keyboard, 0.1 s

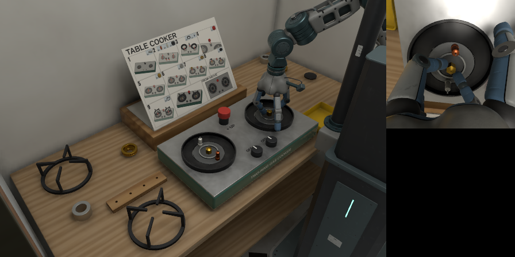R 265 728 976, 0 100 0, -100 0 -8, 21, tips 0 -20 157, 105 0 152, 0 20 157, -105 0 152. Base. Camera 832, -1 64 77, 100 2 0

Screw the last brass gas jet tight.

> d1 w1 q12 z8 index 2 0 -3 ring -2 0 -2
